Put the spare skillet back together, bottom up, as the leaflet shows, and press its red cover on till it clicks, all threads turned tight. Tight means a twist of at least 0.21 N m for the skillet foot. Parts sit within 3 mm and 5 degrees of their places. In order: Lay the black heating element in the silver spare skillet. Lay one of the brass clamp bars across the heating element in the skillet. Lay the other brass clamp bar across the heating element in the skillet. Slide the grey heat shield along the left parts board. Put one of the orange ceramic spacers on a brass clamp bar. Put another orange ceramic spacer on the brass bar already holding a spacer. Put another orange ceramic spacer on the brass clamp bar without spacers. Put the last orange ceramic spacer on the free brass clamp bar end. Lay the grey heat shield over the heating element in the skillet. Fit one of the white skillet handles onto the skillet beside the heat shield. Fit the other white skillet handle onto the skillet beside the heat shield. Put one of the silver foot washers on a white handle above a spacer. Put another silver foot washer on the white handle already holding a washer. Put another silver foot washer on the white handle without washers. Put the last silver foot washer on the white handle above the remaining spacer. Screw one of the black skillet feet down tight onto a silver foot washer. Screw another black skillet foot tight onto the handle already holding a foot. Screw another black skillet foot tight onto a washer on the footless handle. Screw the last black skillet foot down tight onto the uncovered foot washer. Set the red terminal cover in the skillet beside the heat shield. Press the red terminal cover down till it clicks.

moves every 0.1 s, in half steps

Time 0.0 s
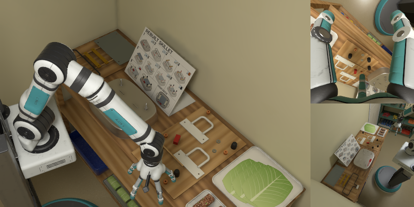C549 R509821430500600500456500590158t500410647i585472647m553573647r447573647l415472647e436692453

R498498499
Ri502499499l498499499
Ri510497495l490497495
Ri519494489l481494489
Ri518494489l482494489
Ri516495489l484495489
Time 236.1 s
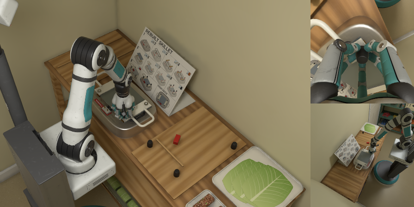C549 R476860546500600500442500581024t500480646i519494646m512516646r488516646l481494646e453715490

R501498498500600500500
R501498498502600501500
R501498498502602501500
R501498498500602500500
R501498498500602500500
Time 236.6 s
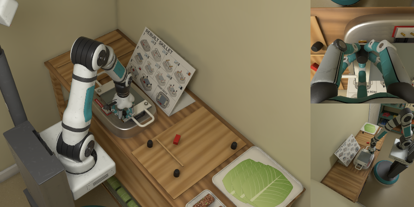C549 R476860546500600500535500594024t500480646i519494646m512516646r488516646l481493646e453715490

R502498497502602501500
R502498497502602501500
R502498497500602500500
R502498497500602500500
R499498497500602500500
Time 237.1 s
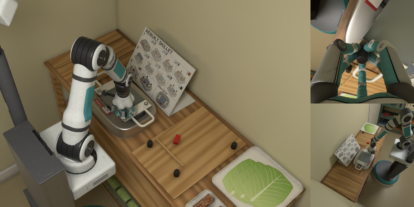C549 R476860546500600500597500524023t500480646i519494646m512516646r488516646l481493646e453715490

R500498496500602500500
R500498496500600500500
R500498496500602500500
R500498496500602500500
R499498497500602500500i477506486m485482487
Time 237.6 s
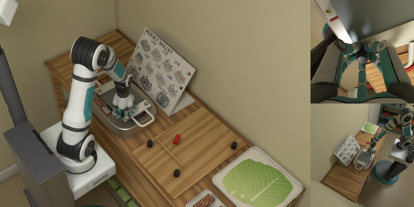C549 R476860546500600500574500433023t500480646i519494646m512516646r488516646l481493646e453715490

R499498497500602500500
R499498497500602500500t500512494i483504491m490487492r510486491l516506491
R499498497500602500500t500504499i495501498m497496498r503496498l505502498
R499498497500592500500t500499500i501500500m501500500r500501500l499500500
R499500497500554500500
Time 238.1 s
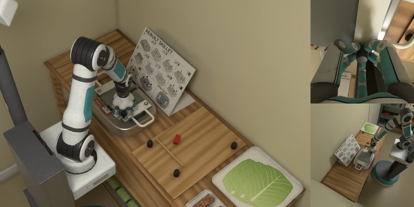C549 R476860546500600500488500401026t500479646i520493646m512517646r488517647l480493646e453715490

Rt500499499m500500499r500500499
Ri500500499m500501499r499500499l500499499
Rt500498499i501500499m500502499r499501499l499499499
R500498496500490500500t500498500r499501500
R500498496500452500500i501500500m500501500l499499500
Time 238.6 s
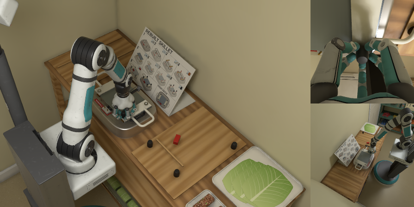C549 R476861546500600500484500401030t500476645i522493645m513519645r487518646l478492645e453715490

R499498497500414500500t500500501
R499498497500398500500t500501500
R501498498501396498500
R501498498501396498500
R499498497500398500500m501500500r499501500
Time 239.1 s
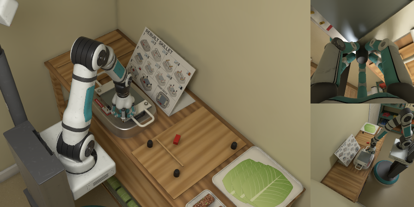C549 R476861546501600500569500428030t500477646i522493646m513519646r487519646l478492646e453715490

R499498497500398500500t500499500i501500500l499500500
R499498497500396500500t500499501i501499501m501501501l498500501
R499498497500396500500t500498501
R499498497500396500500i501499501r499501501
R502498497500396500500
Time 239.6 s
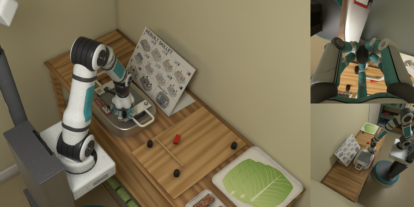C549 R476861546500600500598500519033t500475647i523492647m515520647r486520646l477492646e453715490

R502498497500396500500m500501500
R499498497500396500500
R499498497500398500500
R499498497500398500500
R499498497500396500500
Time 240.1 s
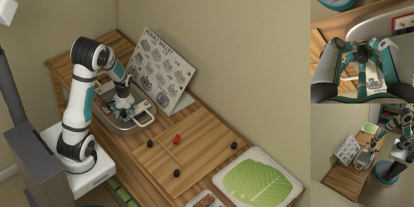C549 R476860546500600500538500592035t500475647i524492647m515521647r485521647l476492646e453715490

R499498497500396500500
R499498497500396500500
R499500497500396500500
R499500497500396500500
R501498498501396498500
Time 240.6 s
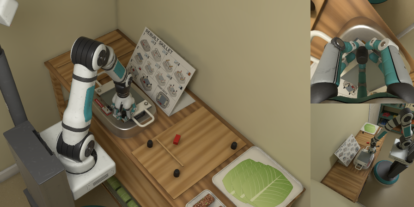C549 R476861546500600500443500582035t500475647i524492647m515521647r485521647l476492646e453715490

R501498498501396498500
R499498497500398500500t500502500i498501500m499498500r501498500l501501500
R499498497500398500500t500505500i495502500m497496500r503495500l504502500
R500498496500400500500t500505500
R500498496500436500500t500505500i495502500m497496500r504495500l505501500
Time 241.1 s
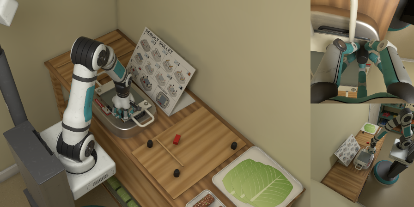C549 R476861546500600500400500498028t500478647i521493647m513518647r486518647l479493647e453715490

R499498497500478500500t500500499m499497500r501499499l501500500
Rt500506496i491503495m495492495r508492494l509503495
Rt500513493i482505489m490485490r513484489l517506490
R499498497500504500500m490485490r513484489l518507490
R499498497500540500500
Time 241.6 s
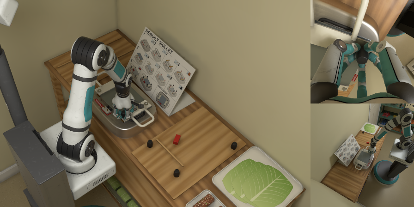C549 R476861546500600500401500489024t500480646i519494646m512516646r487516647l480493646e453715491

R500498496500582500500i483506490
R500498496500600500500t500513493i482507489m488485489r512484489l517506490
R500500496500602500500t500514492i480508487m487483487r513482487l520506488
R500500496500602500500t500516491i477508485m485481485r514480485l522506486
R500500496500604500500t500516491r515479484l523507486
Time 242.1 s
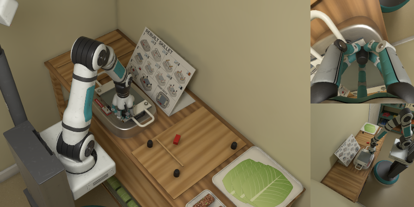C549 R476861546500600500429500570024t500481646i518494646m512516646r488516646l481494646e453715491

R500500496500604500500i477509485
R500500496500604500500l523506486
R500500496500604500500
R499500495500602500500
R499500495500602500500
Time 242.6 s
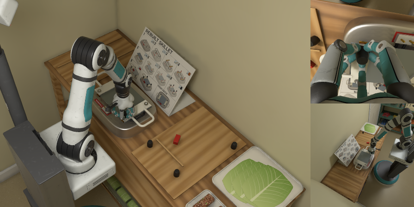C549 R476861546500600500511500599024t500481646i518494646m512516646r488516646l481494646e453715491

R500500496500604500500
R500500496500604500500
R499500495500604500500
R499500495500604500500
R500500496500604500500i477510484m484481484r514478484
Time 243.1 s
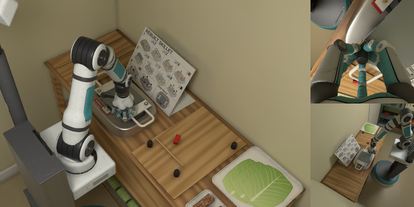C549 R476861546500600500593500536024t500481646i518493646m512516646r489516646l481495646e453715491

R500500496500604500500
R498500496500604500500
R498500496500604500500
R500500496500604500500m482482484r513478484l523504486
R500500496500604500500i477512485r511477485l523503487
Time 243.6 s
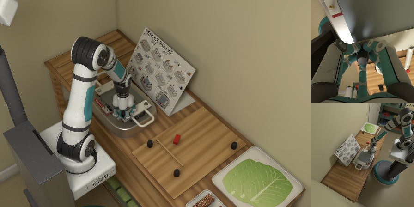C549 R476861546500600500581500442023t500481646i518492646m514515646r490517646l481496645e453715491

R499500497500600500500
R499500497500566500500i478515484m479484485r509476485l523500487
hold
Ri479518484m477488486r505475486l524495487
hold
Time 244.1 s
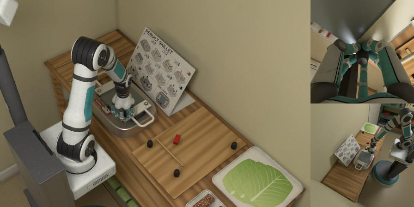C549 R476861546500600500546500411023t500481646i518491646m515512645r493518646l481498645e453716491

Rt500513493i481513487m481488488r506479488l521497489
Rt500505498i493506497m493496497r502492497l508499497
Rt500499500i500499500m501500500r501500500l500501500
Rr499500500l499500500
Ri501501500m500501500r499500500
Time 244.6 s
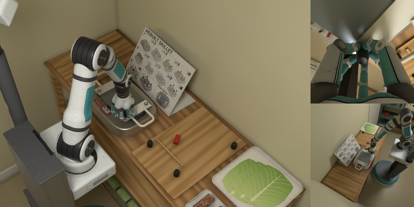C549 R476861546500600500545500411027t500479646i519489647m518513646r493520646l479499646e453715491

Rt500500499l499499499
Rt500498499i502501499m500502499r498501499l498498499
Rt500493500i507500499m501507499r493505499l493495500
Rt500492500i509501499m501509500r491505499l494494501
Rt500495501i507501500m500508501r493503501l495495502
R501496498i503501501m499504501l498497501
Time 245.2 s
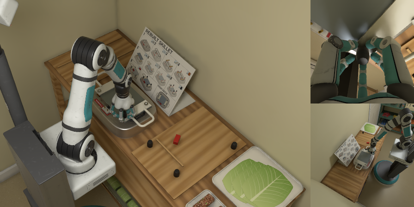C549 R476862546500600500545500411041t500471646i527490646m518521646r485524645l473493646e453716491

R501484498m499502501l499498501
R500468496
R503450490500502500500
R511440486
R531458467500506500500
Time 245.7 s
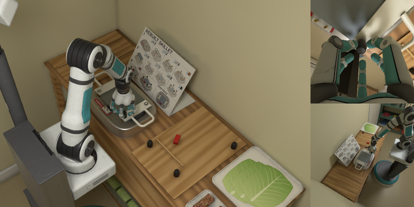C549 R477853545500600500544500410042t500471646i528491647m517523647r483524647l472492647e451712483

R554486446500510500500
R570504430500516500500
R578512421500520500500
R582516418500522500500
R583520417498526499500
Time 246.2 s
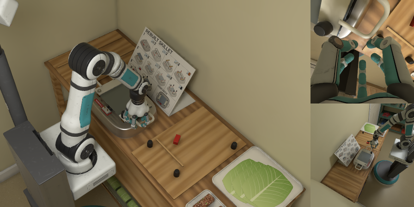C549 R496852526499600501529501404042t500471646i528491647m517523647r483524647l472492647e456710475

R584524415498528499500
R585524416499530497500
R585526416499530497500
R584528415499528497500
R584532415498526499500
